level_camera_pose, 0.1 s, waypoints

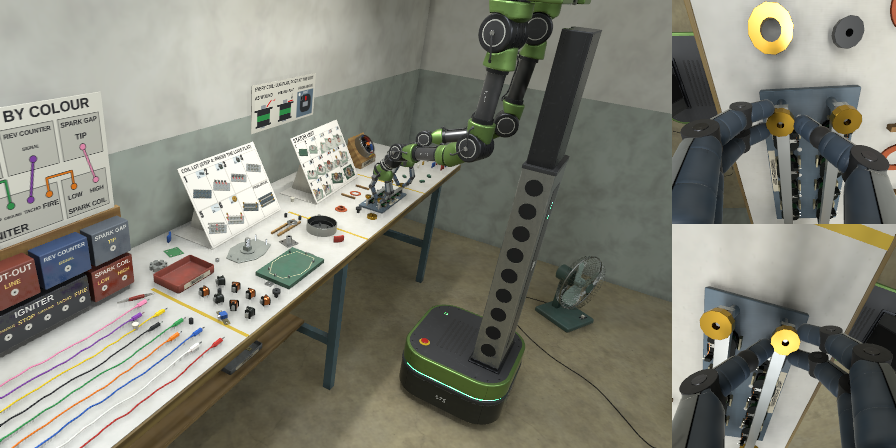R 381 851 2186, 0 100 0, 99 0 -17, 15, tips 0 -17 145, 12 20 147, -12 10 144. L 263 850 1991, 1 100 0, -78 0 63, 18, tips 0 17 144, 12 -17 147, -12 -19 146. Base. Camera 914, 4 45 89, 100 -9 0
R595713796500600500599500483015t500500500i500500500m500500500 L566713748501600500422500563018t500500500i500500500m500500500 B500500500

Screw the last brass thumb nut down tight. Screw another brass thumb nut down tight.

R596712797501600500594499535026t500493500i500506500m500510500 L566712748500600500401500517029t500507501i500493500m500495500
